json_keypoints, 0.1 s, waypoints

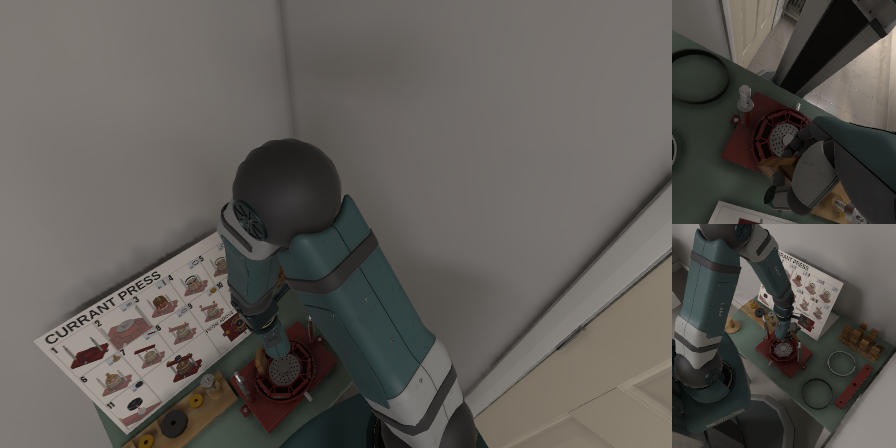R 394 147 116, 56 3 -82, -82 -8 -56, 8, tips 18 26 107, 19 55 108, 6 45 68. Base. Camera 14 143 875, 64 -26 -72, -38 -93 0
{"arm": {"points": [326.0, 143.3, 215.2, 405.4, 147.9, 124.2, 382.1, 145.7, 108.2], "thumb": [17.5, 26.2, 106.6], "index": [19.1, 54.7, 107.6], "middle": [6.2, 44.6, 67.6]}, "base": [0.0, 0.0, 0.000]}

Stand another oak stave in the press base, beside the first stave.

{"arm": {"points": [316.9, 142.3, 210.9, 389.5, 163.4, 116.8, 368.9, 156.6, 102.9], "thumb": [17.0, 27.7, 105.6], "index": [19.6, 51.7, 106.0], "middle": [6.2, 44.1, 67.0]}, "base": [0.1, 0.0, 0.000]}
